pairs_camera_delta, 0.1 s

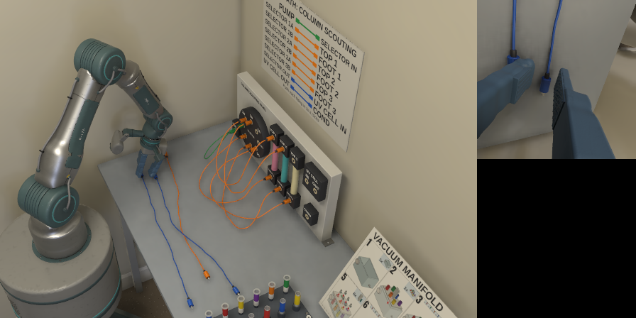R -347 49 2015, -33 75 57, -90 -6 -44, 29. Base. Camera 1451, 0 -73 -69

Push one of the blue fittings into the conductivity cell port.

position x=-4 y=+9 z=+8 rotation rx=+0.1 ry=+0.0 rz=+0.0 grip=-10 | base forward=+0 left=+0 turn_left=+0.0
